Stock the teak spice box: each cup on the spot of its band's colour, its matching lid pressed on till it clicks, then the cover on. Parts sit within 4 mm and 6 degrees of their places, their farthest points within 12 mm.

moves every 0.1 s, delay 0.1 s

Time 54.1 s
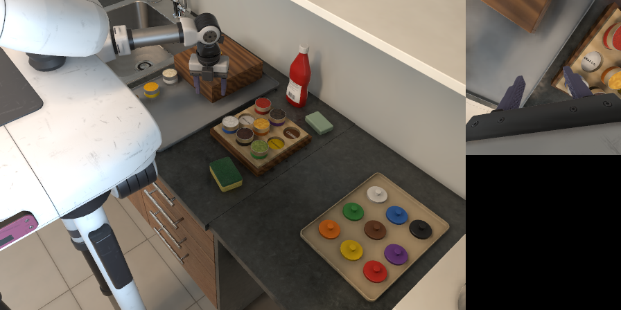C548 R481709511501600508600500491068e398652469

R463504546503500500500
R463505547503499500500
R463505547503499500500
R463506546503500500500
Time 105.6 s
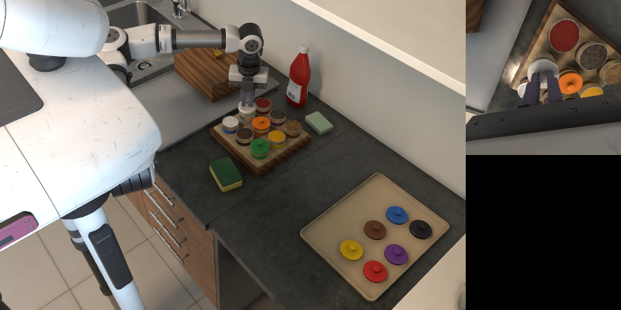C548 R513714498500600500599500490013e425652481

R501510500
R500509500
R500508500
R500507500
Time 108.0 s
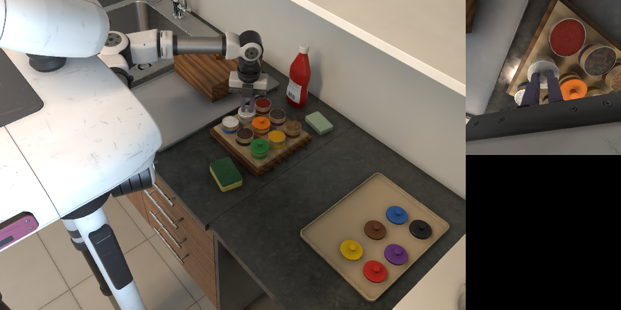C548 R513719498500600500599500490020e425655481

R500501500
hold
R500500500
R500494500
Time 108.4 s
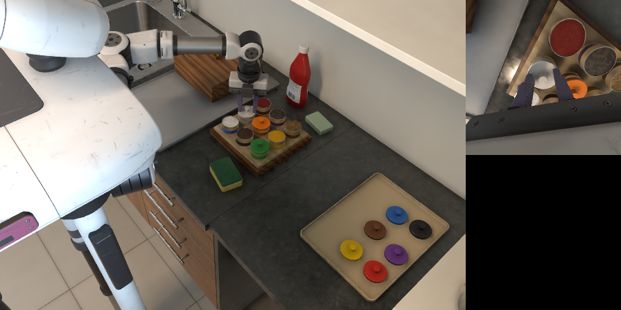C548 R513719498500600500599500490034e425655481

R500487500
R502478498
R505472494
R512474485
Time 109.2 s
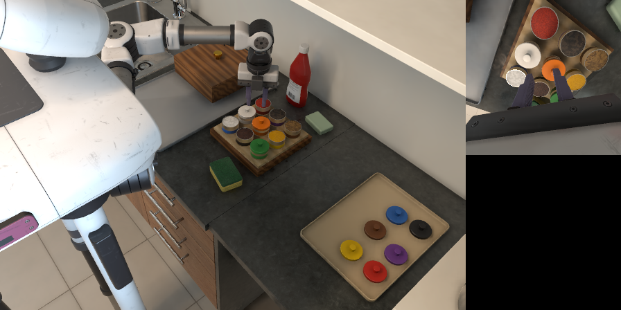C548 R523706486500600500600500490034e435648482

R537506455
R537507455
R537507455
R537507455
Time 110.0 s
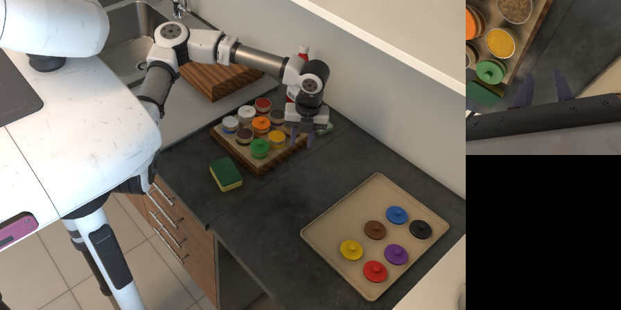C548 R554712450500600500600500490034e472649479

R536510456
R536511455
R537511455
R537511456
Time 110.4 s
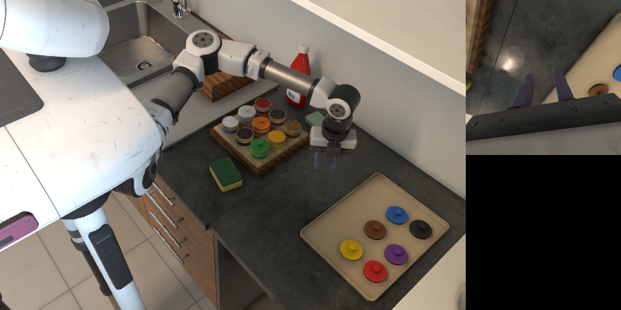C548 R569716432500600500600500490034e492651471

R536512456
R535513456
R535513456
R534513459
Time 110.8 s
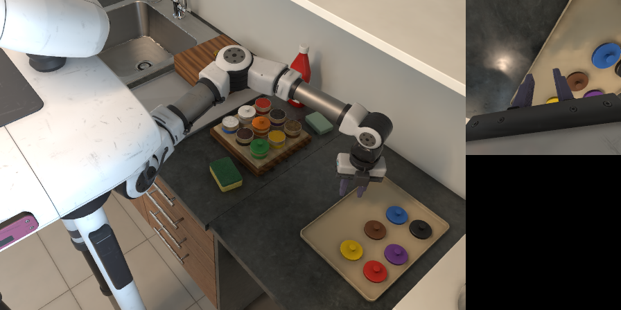C548 R584721414500600500599500490034e510655458

R530513464
R522510474
R514506483
R507503492
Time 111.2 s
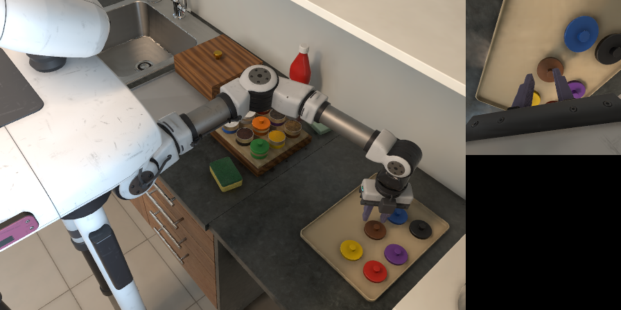C548 R595726401500600500600500490034e520658447

hold
hold
hold
R500503501
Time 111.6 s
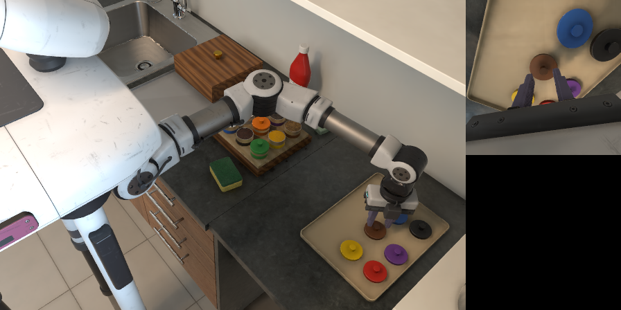C548 R596727400500600500599500490034e520658446

R500507501
R500512501
R500514500
R500511500
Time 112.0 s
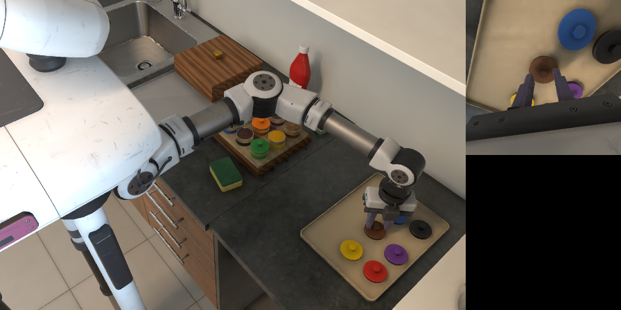C548 R596731400500600500599500490034e520660447

R500507500500500500466
R500503500
R500502500
hold
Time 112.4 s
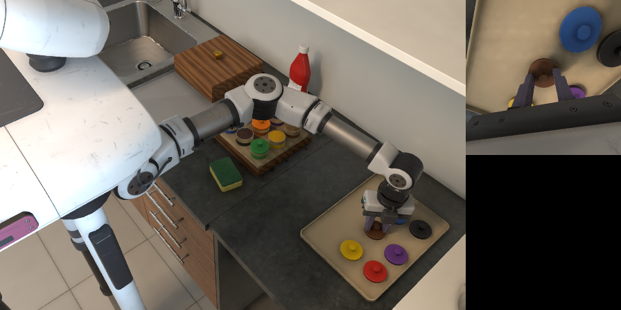C548 R596733400500600500599500490020e520661446

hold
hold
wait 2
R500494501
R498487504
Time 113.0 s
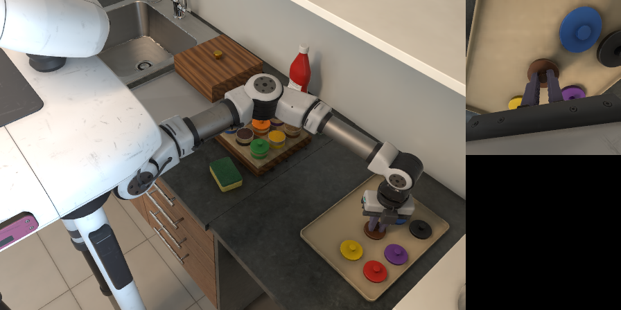C548 R596732400500600500599500490014e520661447

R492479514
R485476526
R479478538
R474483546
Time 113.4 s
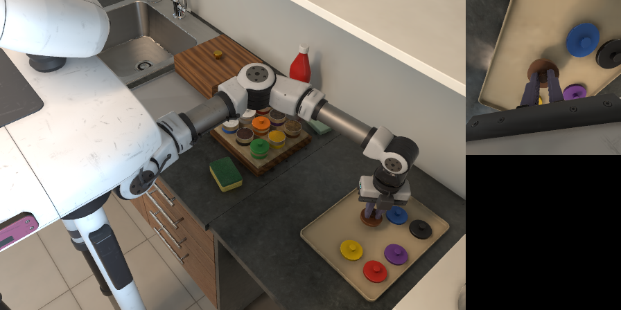C548 R591723410501600500599499490015e513656454

R472487550
R471488551
R471489551
R471489551
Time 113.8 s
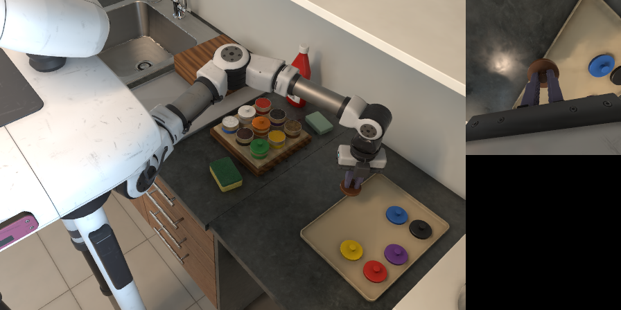C548 R579718430501600500599499490014e497652468

R471490551
R471492551
R471493551
R471493551
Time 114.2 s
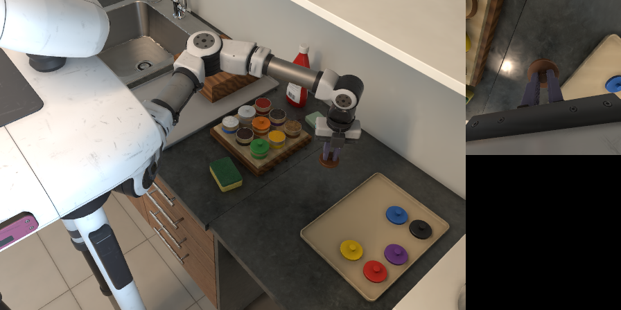C548 R567714451500600500599500490014e481650476

R471494551
R471496551
R472498550
R474500547
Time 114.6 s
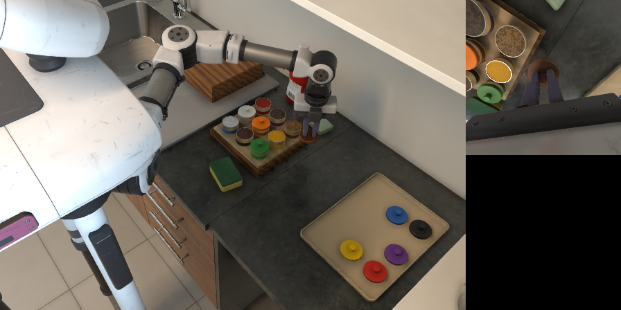C548 R554713471500600500599500490014e465650481

R480501537
R486501524
R493501512
hold
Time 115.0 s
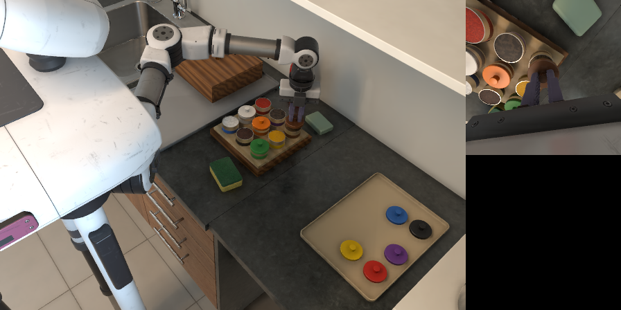C548 R548713482500600500599500490014e458651482

hold
hold
R500504500
R500508501
R500510501
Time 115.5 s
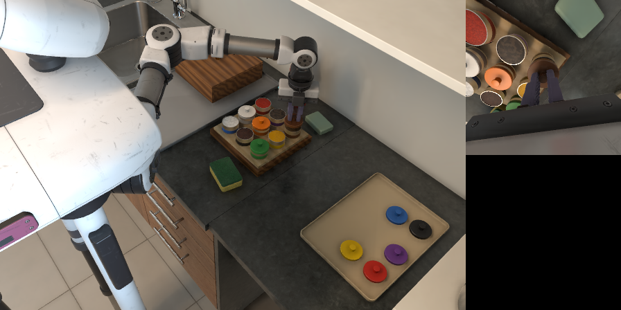C548 R548715483500600500599500490014e458651482

R500509500
R500508500
R500507500
R500508500
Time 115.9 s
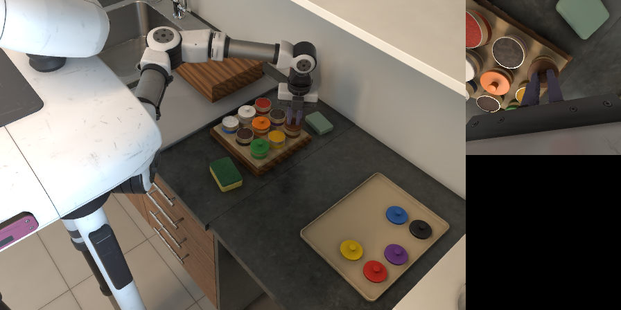C548 R548718483500600500599500490014e458653483

R500510500
R500513500
R500516499
R500515500
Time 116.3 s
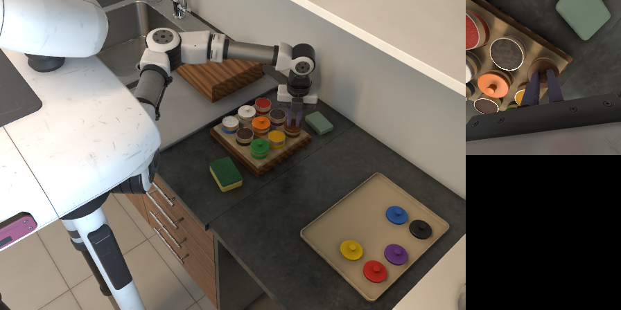C548 R548719483501600500600500490014e458654483

R500516500
R500517500
R499516500
R499511500
R499505500
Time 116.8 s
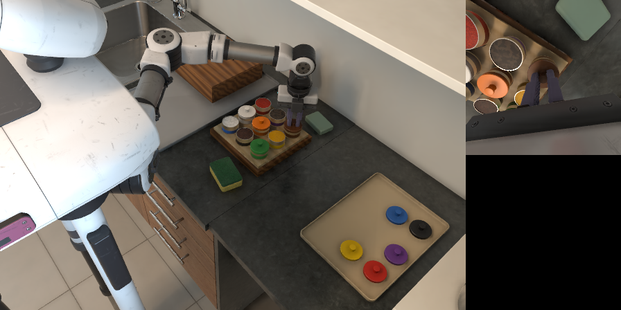C548 R548719483501600500599499490014e458654483

R499500499
R499496499
R499495499
hold
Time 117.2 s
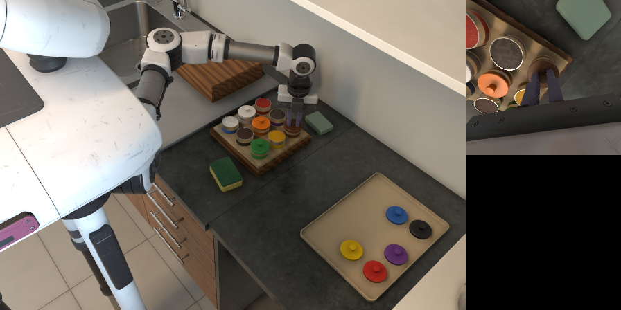C548 R548718483500600500599500490014e458653483

hold
hold
R500502501
R500504501500500500520
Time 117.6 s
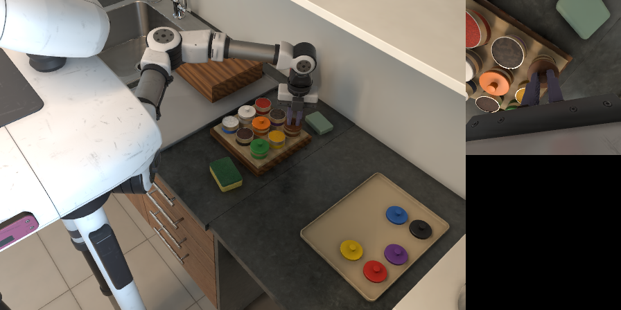C548 R548718483500600500599500490014e458653483

hold
hold
R500500500
hold
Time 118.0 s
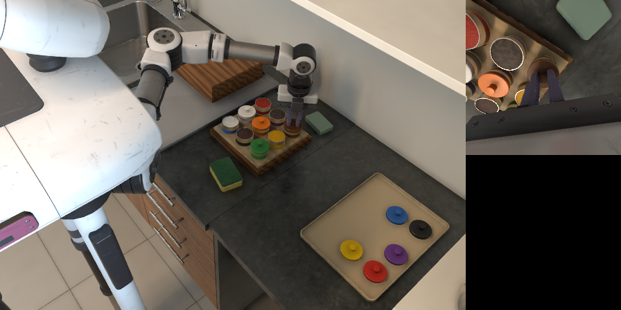C548 R548719483500600500599500490030e458653483

hold
R500499500
R500493500
R501485498
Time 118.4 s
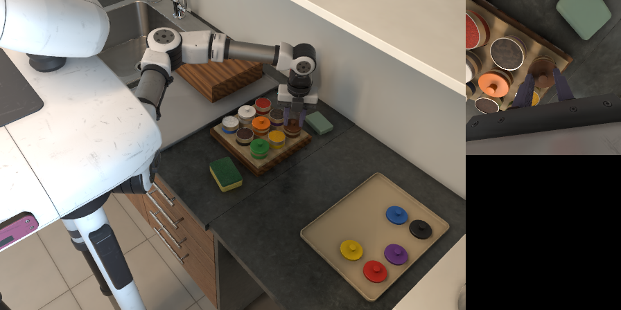C548 R548718483500600500599500490034e458653483

R502478492
R505475483
R509482468
R514493454
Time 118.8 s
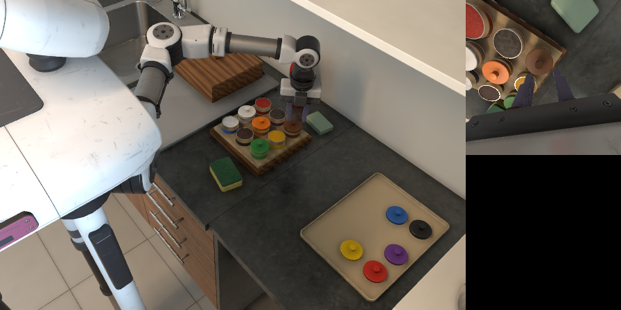C548 R550709476500600500600500490034e460648482

R516502446
R516505444
R516507444
R517508444
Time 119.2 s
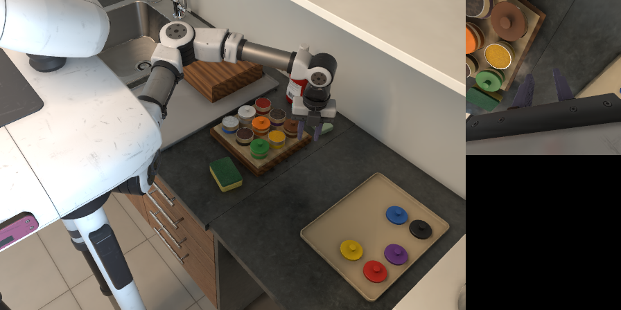C548 R557711454500600500600500490034e471647479

R517509444
R516510443
R516510444
R516511444
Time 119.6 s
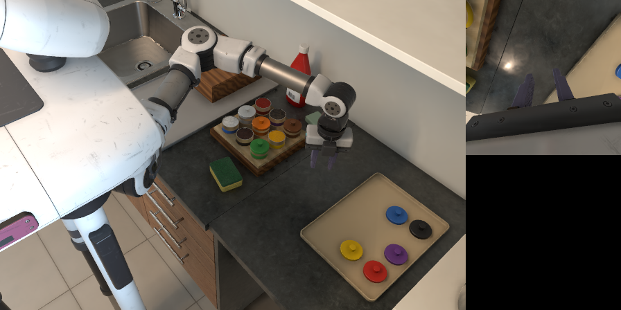C548 R564714431500600500600500490034e486648474

R516512444
R516513444
R517513445
R517514445
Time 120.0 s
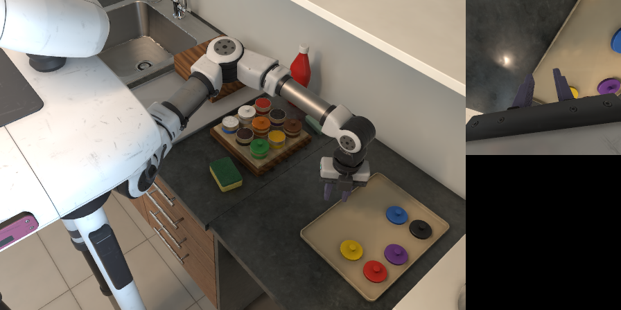C548 R571720408500600500600500490034e502650464

R516515446
R514515450
R511512461
R508508474
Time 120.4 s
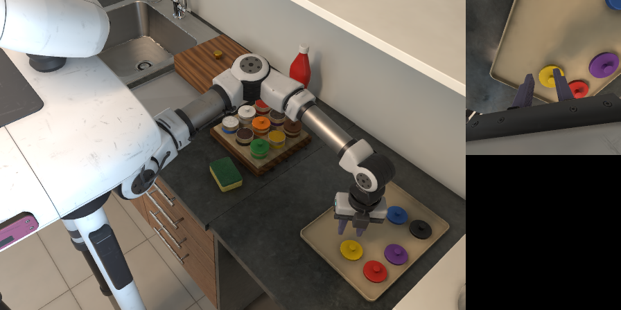C548 R577725388500600500599500490034e515654452

R504505488
R501502496
hold
hold
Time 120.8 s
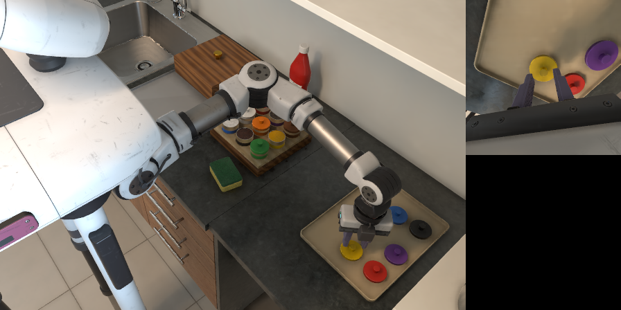C548 R578727385500600500599500490034e517654449

R500503500
R500507500
R499512500
R500513500
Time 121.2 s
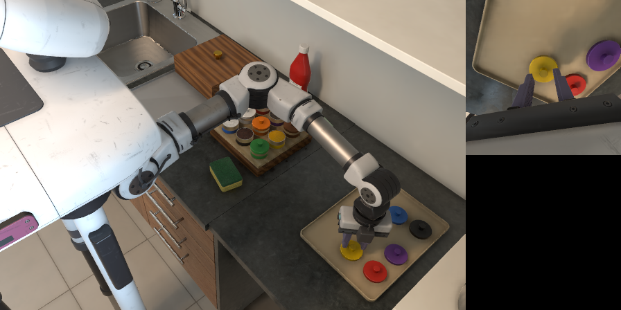C548 R578729385500600500599500490034e517656450

R500510500
R500506500500500500466
R500504500
hold
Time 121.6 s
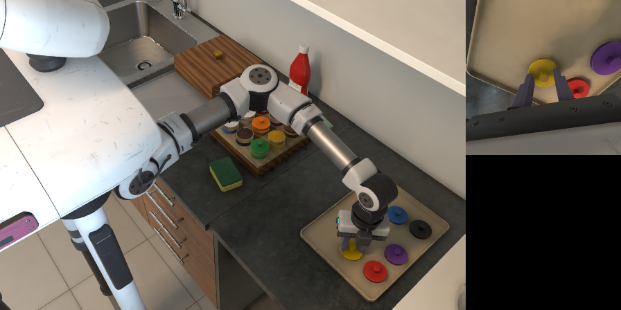C548 R578732385500600500599500490034e518657449

hold
hold
hold
hold
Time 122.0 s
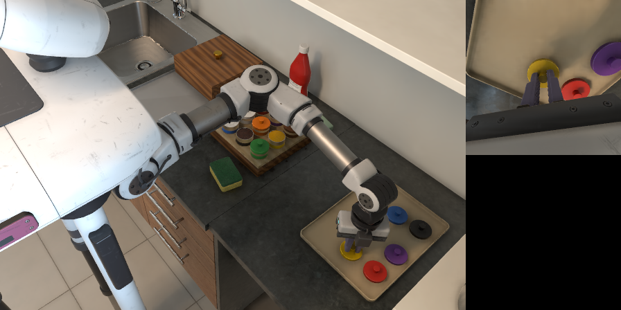C548 R578733385500600500599500490014e518657449

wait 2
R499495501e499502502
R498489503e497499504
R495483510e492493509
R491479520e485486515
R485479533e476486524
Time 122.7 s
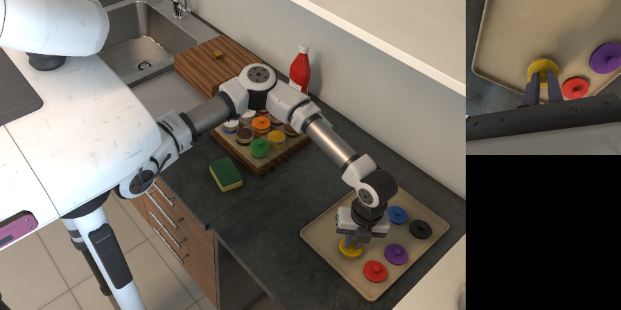C548 R577728387500600500599500490014e514655453

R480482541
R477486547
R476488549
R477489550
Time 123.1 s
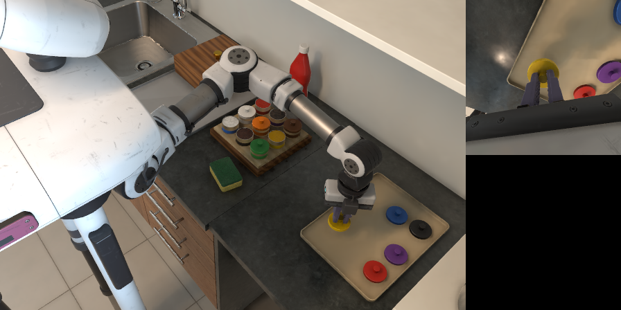C548 R568721404500600499599500490015e500651466

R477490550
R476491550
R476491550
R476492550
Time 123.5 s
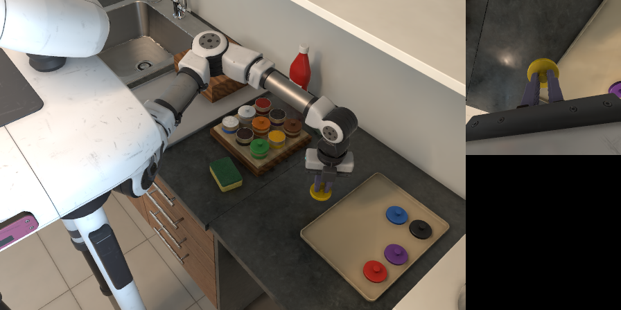C548 R558716425500600499599500490014e482648476

R476493550
R476494550
R476495550
R476496550
